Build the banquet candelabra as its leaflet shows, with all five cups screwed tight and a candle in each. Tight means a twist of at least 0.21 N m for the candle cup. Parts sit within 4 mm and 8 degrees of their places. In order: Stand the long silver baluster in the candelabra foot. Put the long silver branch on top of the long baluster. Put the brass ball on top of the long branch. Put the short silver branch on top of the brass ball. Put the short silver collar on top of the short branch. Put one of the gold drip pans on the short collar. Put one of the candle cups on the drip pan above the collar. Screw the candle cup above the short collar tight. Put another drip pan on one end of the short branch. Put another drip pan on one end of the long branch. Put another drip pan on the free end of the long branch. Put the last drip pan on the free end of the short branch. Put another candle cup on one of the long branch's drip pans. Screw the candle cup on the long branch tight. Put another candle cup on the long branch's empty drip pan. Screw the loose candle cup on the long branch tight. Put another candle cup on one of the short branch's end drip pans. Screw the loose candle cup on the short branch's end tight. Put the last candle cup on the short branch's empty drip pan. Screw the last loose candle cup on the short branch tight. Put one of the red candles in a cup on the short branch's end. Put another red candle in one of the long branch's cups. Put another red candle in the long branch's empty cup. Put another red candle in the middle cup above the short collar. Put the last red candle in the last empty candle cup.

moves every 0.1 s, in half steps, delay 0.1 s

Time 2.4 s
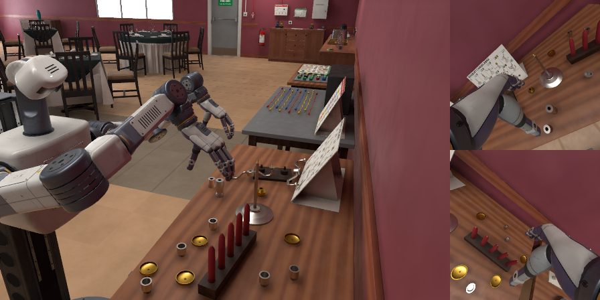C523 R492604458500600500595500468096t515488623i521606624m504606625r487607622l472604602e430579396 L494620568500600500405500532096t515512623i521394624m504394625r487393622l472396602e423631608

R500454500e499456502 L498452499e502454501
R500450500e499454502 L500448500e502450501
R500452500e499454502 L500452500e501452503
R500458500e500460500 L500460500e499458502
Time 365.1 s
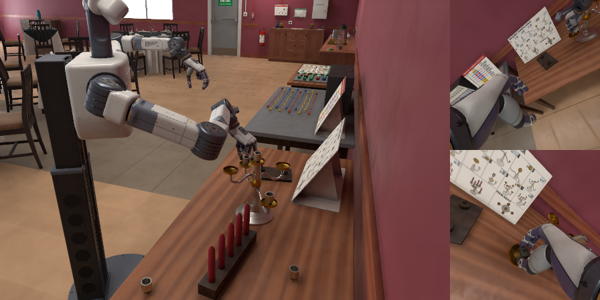C523 R525649570500600500591500459022t514528624i524565624m506564624r490543556l478542551e489601498 L468599675500600500403500524055t515488625i524418625m506418626r490460566l479461559e364553694

R501500498500460500500t500501500i500499500m500499500
R501500498500438500500t500498500i500502500m500502500
R500500500500420500500t499497500i500504500m500505500e496476430
R500500500502412501500t499497500i500504500m500505500
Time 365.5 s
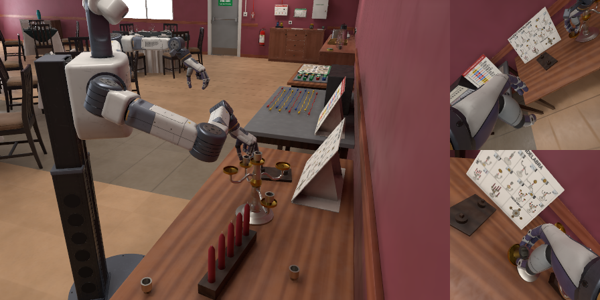C523 R525649570500600499600500499027t514525624i524567625m505566625r490543556l478542551e489598487 L468599675500600500403500524055t515488625i524418625m506418626r490460566l479461559e364553694

R500500500502410501500
R500500500502410501500t500498500i500501500m500502500r500499501l500499501e488472435
R497500501502414501500i500501500m500502500r500499502l500500503
R500500500503428499500t501499500r500498506l500499503
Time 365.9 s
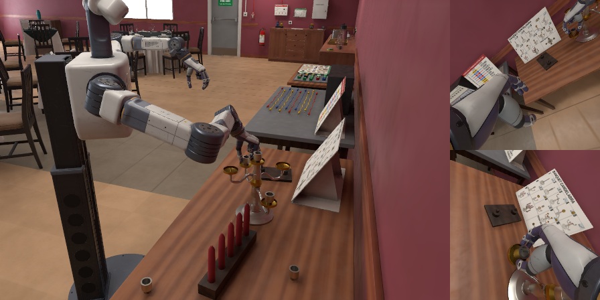C523 R525649570500600499581501558033t514523624i524570625m505570625r490542557l478541552e487592475 L468599675500600500403500524055t515488625i524418625m506418626r490460566l479461559e364553694

R500500500503446499500i500502501m501501501r500499504l501498506
R500500500502472501500r500497504
R499498502502490501500m501501500r500498503l500500503
R500500500r500499503l500500502
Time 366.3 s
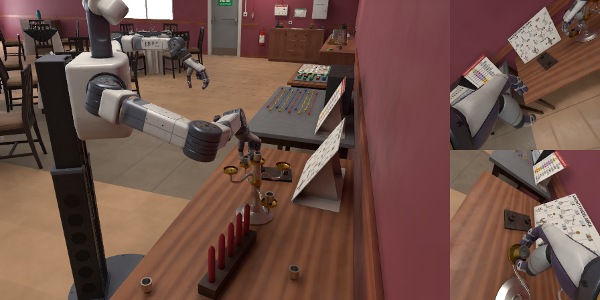C523 R525648570500600500564500577035t515522624i524572626m506572626r490539563l479539558e486590472 L468599675500600500403500524055t515488625i524418625m506418626r490460566l479461559e364553694

Rt500505500i500494500m500494500r500501503l500500502
Rm500495500
Rt500505500i500493500m500495500
Rt500499500i500493500m500495500
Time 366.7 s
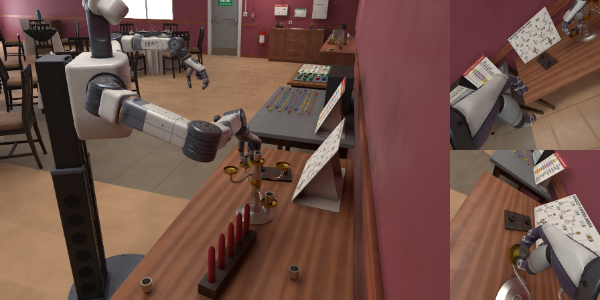C523 R525649570500600500564500577026t515526625i524567626m507567625r490540566l478539560e486591472 L468599675500600500403500524055t515488625i524418625m506418626r490460566l479461559e364553694

R500500500500502500500t500499500i500498500m500495500
R500500500500518500500t500502500i500497499m500499500
R500502500500538500500t501516496i499492497m500496497r500500499l501500499
R498500499500560500500t502526492i498486495m499490495r500500497l501500497e507514526
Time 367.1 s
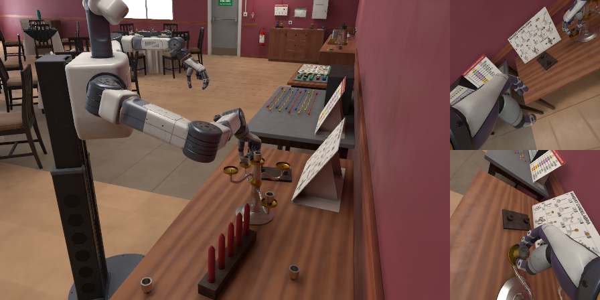C523 R525649570500600500574500568024t514526625i524564626m507565625r490540565l479539560e486592473 L468599675500600500403500524055t515488625i524418625m506418626r490460566l479461559e364553694

R499500502499578502500
R502500501498588499500t504523493i497486496m499489496r500500497l501500497
R502500501498590499500t506523493m500488496r500500497l501500498
R500500500498592499500t507527491i497485495m500487495l500500498e512520575
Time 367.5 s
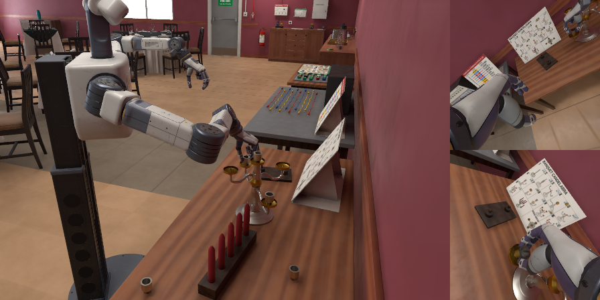C523 R525649570500600500599500515021t512528624i524563626m506564625r490540562l479539556e488597483 L468599675500600500403500524055t515488625i524418625m506418626r490460566l479461559e364554694

R500500500500588500500t508529489i497485494r500500497l500500498
R500500500500572500500t509532487i497483493m499485493l500500498
R500500500497552501500t511532487i496484494r500501497l500501498
R499498497497528501500t513532488l500501498
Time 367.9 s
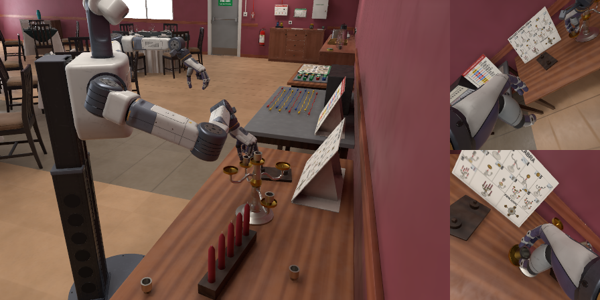C523 R525649570500600500593500464020t508529624i525561625m507565625r491540559l479540553e489601496 L468599675500600500403500524055t515488625i524418625m506418626r490460566l479461559e364553694

R499498497t515531488l500501498
hold
R499500497500502500500t516532487r499501499l500501499
hold
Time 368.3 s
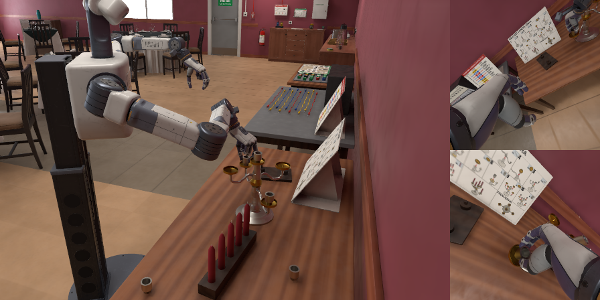C523 R525649570500600500592500460020t509528624i524562625m507565625r490541557l478541552e489601498 L468599675500600500403500524055t515488625i524418625m506418626r490460566l479461559e364553694

hold
Rt509517496i498491498m499492497
Rt499500500i500499500m500499500r501500500
Rt500498500i500502500m500502500
Rt500496500i500504500m500504500
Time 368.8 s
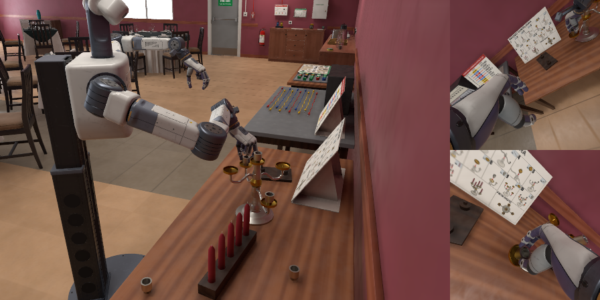C523 R525649570500600500591500459023t508527624i525563626m507566625r490541556l478541551e489601498 L468599675500600500403500524055t515488625i524418625m506418626r490460566l479461559e364553694

R498500499t503493500i500509500m500508500r500499502l500499502
Rt506494500i499509499m500506500r499499506l500498504
Rt505497500i499505500m500503500l500499503
Rt504500500l501499505
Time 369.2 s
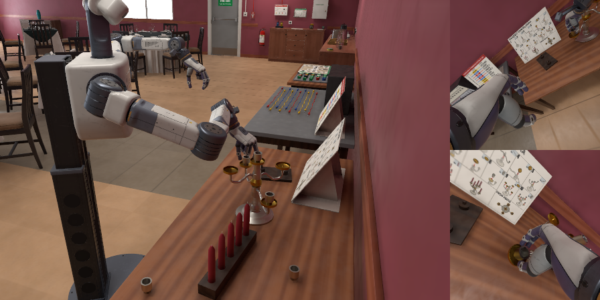C523 R525649570500600500591500459037t512520624i524572625m507573625r490540560l478540554e489601498 L468599675500600500403500524055t515488625i524418625m506418626r490460566l479461559e364553694

R500500500500492500500t502501500r500500502
R500500500500476500500t501501500r500500502l501499504
R501500498500456500500r500500502l500500502e502482458
R501500498500438500500r500500502
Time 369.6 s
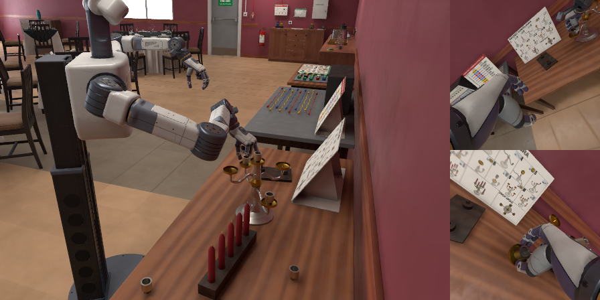C523 R525649570500600500595500470037t515521624i524572626m507573625r490540564l479539559e489600494 L468599675500600500403500524055t515488625i524418625m506418626r490460566l479461559e364553694

R499498497500428500500r500500502
R498500499502424501500
R500500500502430501500e491478441
R500500500500446500500
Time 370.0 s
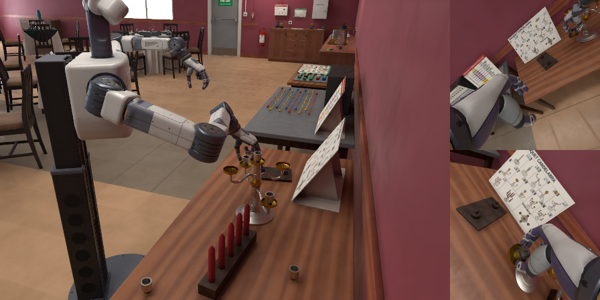C523 R525649570500600499598500521037t515521624i524572626m507573625r490540566l479539559e488596481 L468599675500600500403500524055t515488625i524418625m506418626r490460566l479461559e364553694

R500498500501466498500
hold
R500500500502496501500
hold
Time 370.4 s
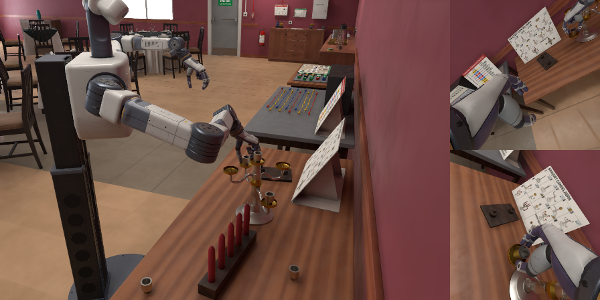C523 R525648570501600500591500540037t515521624i524572626m507573625r490540566l479539559e487594477 L468599675500600500403500524055t515488625i524418625m506418626r490460566l479461559e364553694

Rt500504501i500494500m500495500
hold
Rt500505500i500494500m500495500
Rt500506500i500494500m500495500
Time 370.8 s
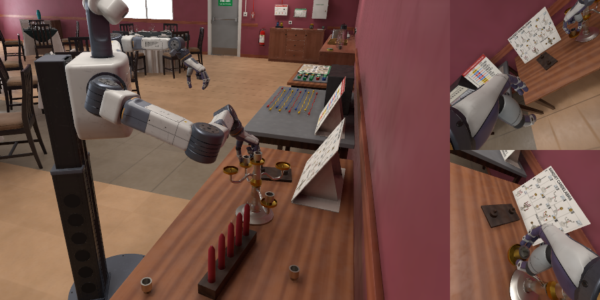C523 R525648570500600500591500541029t515524625i524567626m507568625r490540566l479539559e487594477 L468599675500600500403500524055t515488625i524418625m506418626r490460566l479461559e364553694

Rt500506500i500494500m500495500
Rt500501500i500499500m500495500
R500500500500508500500t501508498i499495498m500497499
R500502500500524500500t502520493i498489496m499492496r500500498l500500498
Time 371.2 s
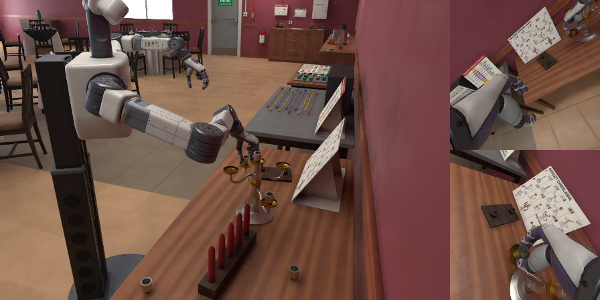C523 R525648570500600500592500540025t515525625i524565626m507565626r490540566l479539559e487594478 L468599675500600500403500524055t515488625i524418625m506418626r490460566l479461559e364553694

R500502500500544500500t503531489i498483495m499487494r500500497l501500497
R500500500500562500500t504529489i498484495e510514550
R502500501498572499500t507531488i497483494m499486494r500500497l501501497
R503500499497576501500t510532487m499484493r500500497
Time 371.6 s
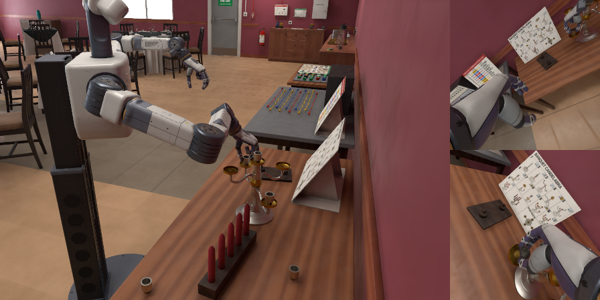C523 R525649570500600501600500507020t509528624i525562626m506565625r490540563l479539557e489598487 L468599675500600500403500524055t515488625i524418625m506418626r490460566l479461559e364553694

R501500498499570502500t514532487l500500498
R500498500500554500500i496484494m500486493r500500497l500500498
R499498502498536499500t518531488l500500498e503502535
hold
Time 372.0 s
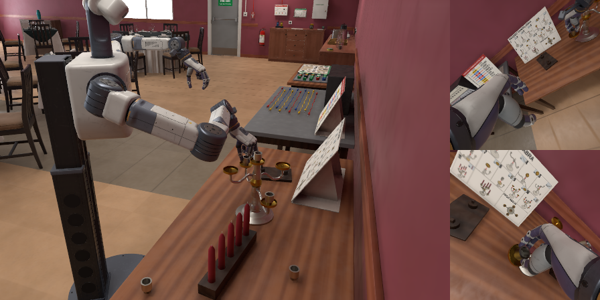C523 R525649570500600500593500463018t505530623i525562625m506563625r490540560l479540554e489601497 L468599675500600500403500524055t515488625i524418625m506418626r490460566l479461559e364553694

Rt521531487i496483493r500501498l500501498
hold
Rt522531487m499485493r500501498
Rt517524492i496487495m499489495
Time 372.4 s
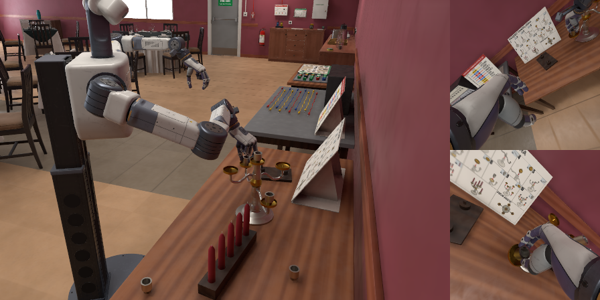C523 R525649570500600500592500460018t505530623i526562625m507564625r490541557l478541552e489600498 L468599675500600500403500524055t515488625i524418625m506418626r490460566l479461559e364553694

Rt506508499i498495499m500496499r500500501
Rt500499500i500501500m500501500l500500501
Rt500497500i500503500m500503500
Rt501495500i500505500m500504500
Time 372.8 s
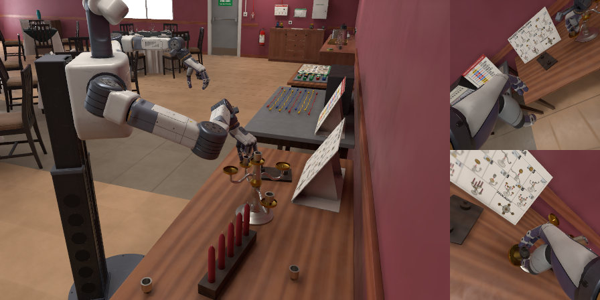C523 R525649570500600500592500460021t503529623i526563626m507565625r490541558l478541552e489600498 L468599675500600500403500524055t515488625i524418625m506418626r490460566l479461559e364553694

Rt507485501i501516500m500515500r500500502l501498502
Rt509486501i499514500l500499504
Rt508492501i498509500m500507500r500501504
Ri498501500r500500504l500500502
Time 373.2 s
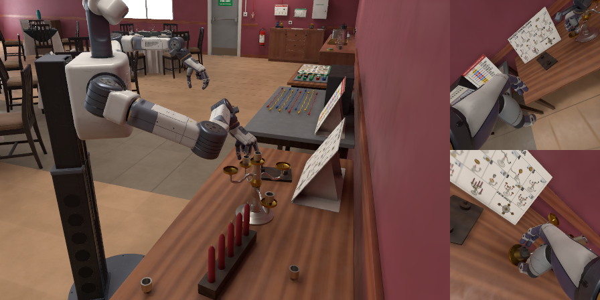C523 R525648570500600500591500460049t511515624i526578626m507579625r490541560l478540555e490600498 L468599675500600500403500524055t515488625i524418625m506418626r490460566l479461559e364553694

Rt502501500l500500502
Rt502501500
Rr500500502l500500502
hold
Rr500500502
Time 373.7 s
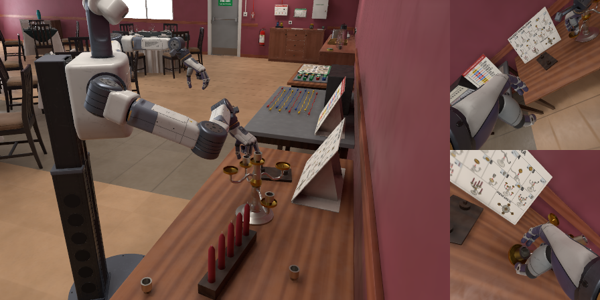C523 R525649570500600500591500460047t515516624i524578626m507578625r490541565l478540558e490600498 L468599675500600500403500524055t515488625i524418625m506418626r490460566l479461559e364553694

Rl501499501
hold
R500492500
R500480500
R501460498
R502442497502498501500
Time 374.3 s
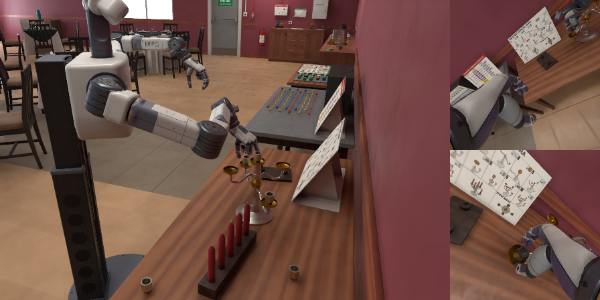C523 R525646570500600499591500460047t515516624i524578626m507578625r490541566l479539559e490599498 L468599675500600500403500524055t515488625i524418625m506418626r490460566l479461559e364553694

R503426492502496501500
R506410480500494500500e513450477
R508410462500492500500e515422459
R513416444500490500500e509408436
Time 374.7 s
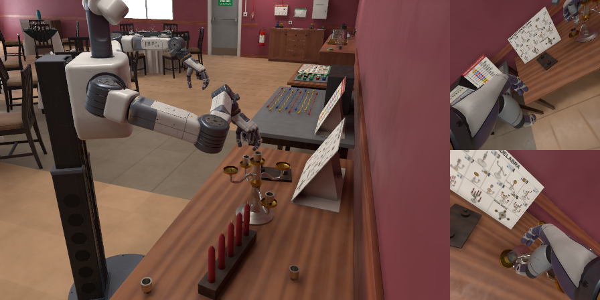C523 R526629567500600500593500463047t515516624i524578626m507578625r490541566l479539559e493588493 L468599675500600500403500524055t515488625i524418625m506418626r490460566l479461559e364553694

R518432423499490502500e495428420
R522452409499488502500e481456406
R524474398500486500500t500495500i500505500m500505500
R527490393500484500500
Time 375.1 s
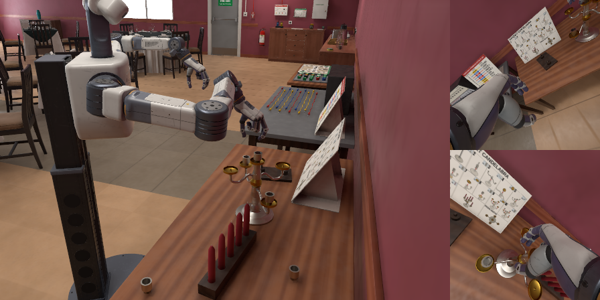C523 R530617551500600500596500471048t515516624i524578626m507578625r490541566l479539559e489577474 L468599675500600500403500524055t515488625i524418625m506418626r490460566l479461559e364553694

R526504392500484500500
R527516391500482500500
R525524394500480500500e437502408
R525530397500478500500e434498415
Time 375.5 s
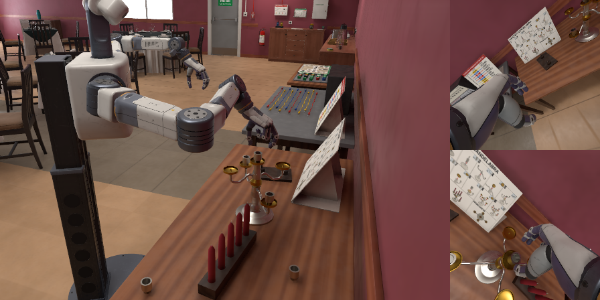C523 R536618528500600500599500483057t515511624i524583626m507583625r490541566l479539559e478578453 L468599675500600500403500524055t515488625i524418625m506418626r490460566l479461559e364553694

R525536397500478500500e433500424
R525540397500478500500e433504434
R525544401500478500500e438502445
R525548401500478500500
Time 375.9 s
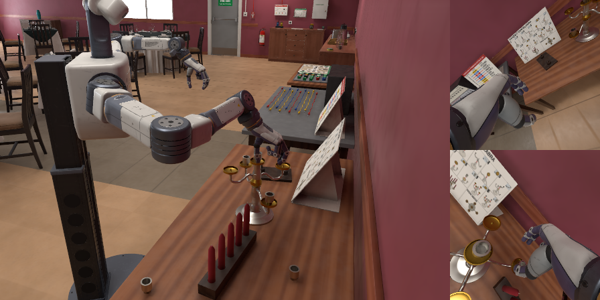C523 R541626507500600499600500499057t515511624i524583626m507583625r490541566l479539559e464578439 L468599675500600500403500524055t515488625i524418625m506418626r490460566l479461559e364553694

R522550405501478498500
R524554403501480498500
R522558405500480500500
R522560409500482500500
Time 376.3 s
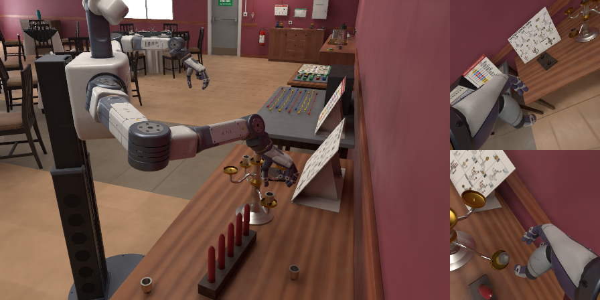C523 R546637487500600500599500515057t515511624i524583626m507583625r490541566l479539559e455579433 L468599675500600500403500524055t515488625i524418625m506418626r490460566l479461559e364553694

R523562412500484500500
R521566413501484498500
R521570413499486497500
R519574417498488499500
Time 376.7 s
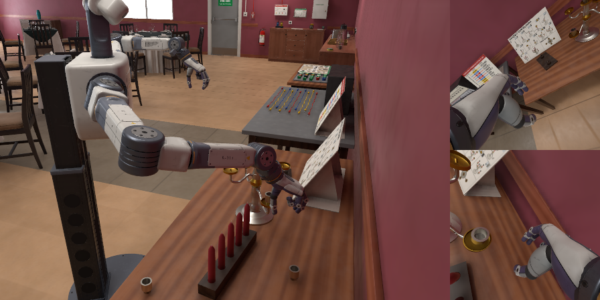C523 R551650468500600500596500527057t515511624i524583626m507583625r490541566l479539559e453582432 L468599675500600500403500524055t515488625i524418625m506418626r490460566l479461559e364553694

R519578424500490500500
R518580433500490500500e522532522
R514578447498492499500
R509570465498494499500
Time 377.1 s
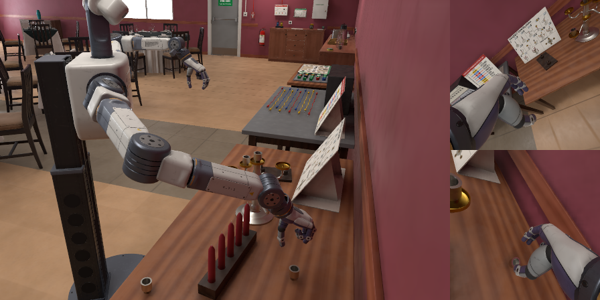C523 R554667453499600500594501534057t515511624i524583626m507583625r490541566l479539559e458589436 L468599675500600500403500524055t515488625i524418625m506418626r490460566l479461559e364553694

R503560481498496499500
R501544491
R499528497
hold
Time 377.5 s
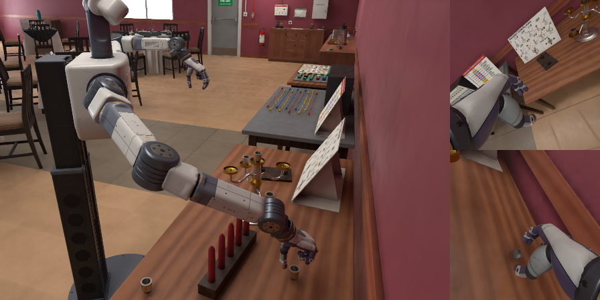C523 R555678449500600500593500536057t515511624i524583626m507583625r490541566l479539559e460595440 L468599675500600500403500524055t515488625i524418625m506418626r490460566l479461559e364553694

hold
hold
hold
R500512500
R499522502
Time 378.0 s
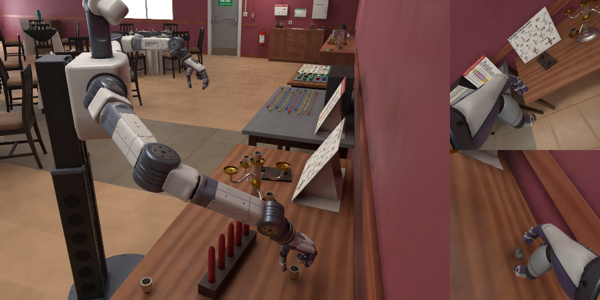C523 R555679449500600500593500536057t515511624i524583626m507583625r490541566l479539559e460596440 L468599675500600500403500524055t515488625i524418625m506418626r490460566l479461559e364553694

R501528503
R502524501
R500514500
hold
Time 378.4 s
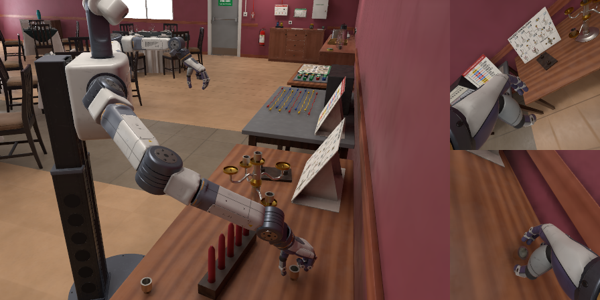C523 R555684449500600500593500536057t515511624i524583626m507583625r490541566l479539559e461599442 L468599675500600500403500524055t515488625i524418625m506418626r490460566l479461559e364554694

hold
R500502500t500507500i500495499m500495500
hold
Ri500495500m500495500
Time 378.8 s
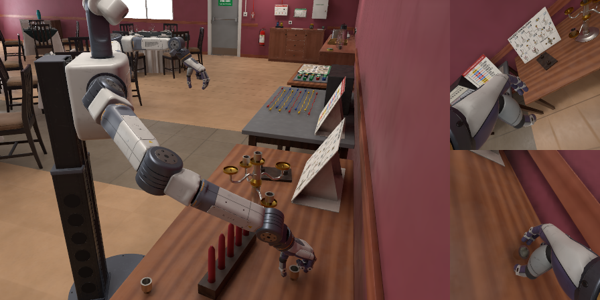C523 R555684449500600500593500536049t515516624i524579625m507579625r490541566l479539559e461599442 L468599675500600500403500524055t515488625i524418625m506418626r490460566l479461559e364554694

Rt500504500i500495500m500495500
Rt500503500m500495500
Rt500503500i500495500m500495500
Rt500503500i500496500m500495500
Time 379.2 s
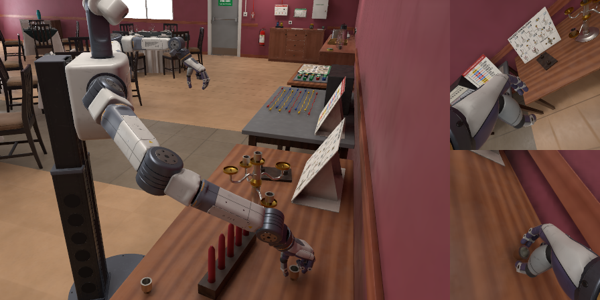C523 R555684449500600500593500536039t515520624i524574625m507573625r490541566l479539559e461599442 L468599675500600500403500524055t515488625i524418625m506418626r490460566l479461559e364553694

Rt500504500i500496500m500495500
Rt500504500i500495500m500495500
Rt500504500m500495500
Rt500504500i500496500m500495500
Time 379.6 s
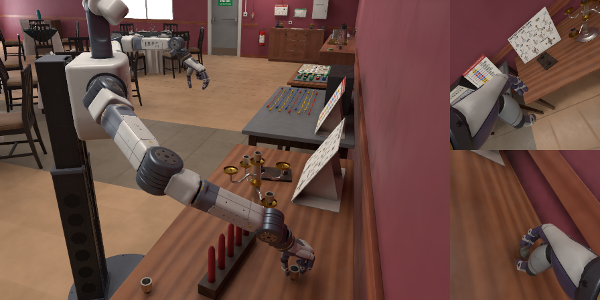C523 R555684449500600500593500536029t515524624i524568625m507567625r490541566l479539559e461599442 L468599675500600500403500524055t515488625i524418625m506418626r490460566l479461559e364553694

Rt500504500i500495500m500495500
Rt500499500m500497500
Rt500501500i499500500m500499500
Rt500508498i499498499m499497498r500500499
Rt501516496i499496498m499494497r500500497l500500498
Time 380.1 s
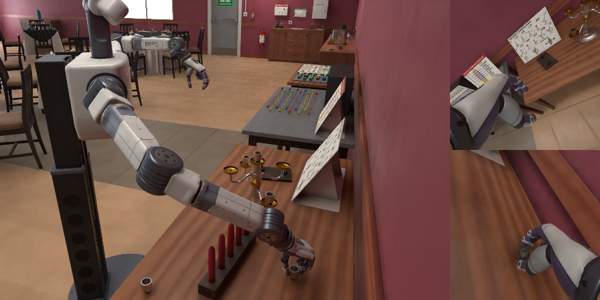C523 R555684449500600500593500536025t515525624i524565625m506564626r490541566l479539559e461599442 L468599675500600500403500524055t515488625i524418625m506418626r490460566l479461559e364553694

Rt502519495i499493498m499492497l501500497
Rt501517496i499492498m500492497r500500497
Rr499500497l501501497
hold
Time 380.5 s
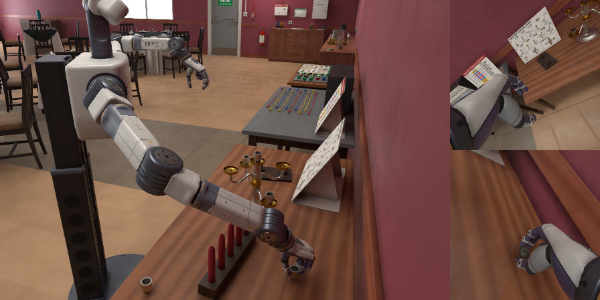C523 R555684449500600500593500536023t515527624i524565625m506564625r490540562l479539556e461599442 L468599675500600500403500524055t515488625i524418625m506418626r490460566l479461559e364553694

Rr500500497l500500498
Rr500501497l500500498
R500494500
R500486500
R500478500r500501498l500501498
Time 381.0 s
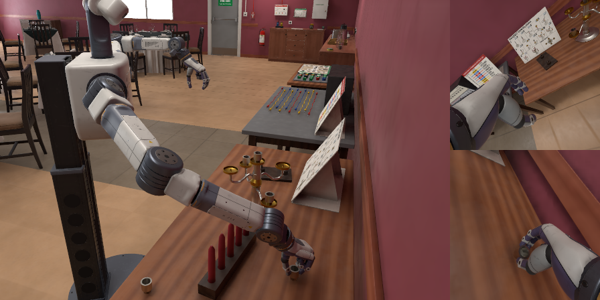C523 R555684449500600500593500536023t515527624i524565625m506564625r490541558l479540553e461598442 L468599675500600500403500524055t515488625i524418625m506418626r490460566l479461559e364554694

R500472500
R500476500
R500486500r499501499l500501499
hold
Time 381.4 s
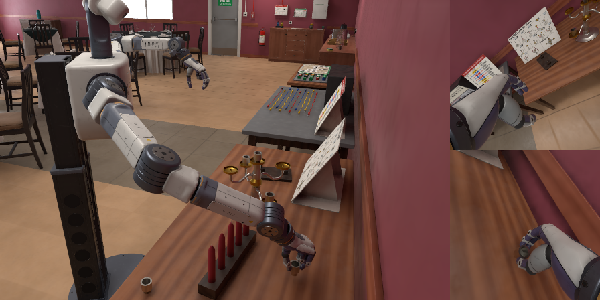C523 R555679449500600499593500536023t515527624i524565625m506564625r490542557l478541551e460596440 L468599675500600500403500524055t515488625i524418625m506418626r490460566l479461559e364553694

hold
hold
R501484503502496501500
R500468507502494501500
